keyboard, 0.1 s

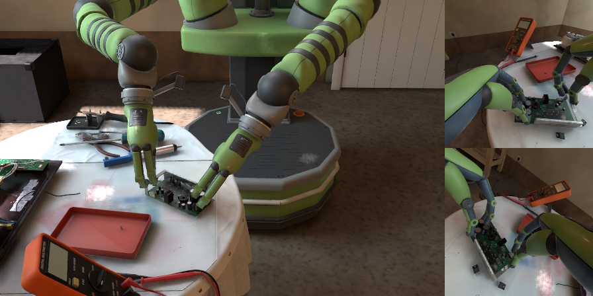R -158 554 798, 2 100 4, -4 4 -100, 11, tips 15 28 146, 23 54 144, 6 54 144. L -48 567 763, -48 87 14, 27 0 96, 28, tips 16 -19 147, 24 -58 144, 7 -65 142. Camera 604, -1 52 85, 100 2 0

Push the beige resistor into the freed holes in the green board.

L> x15
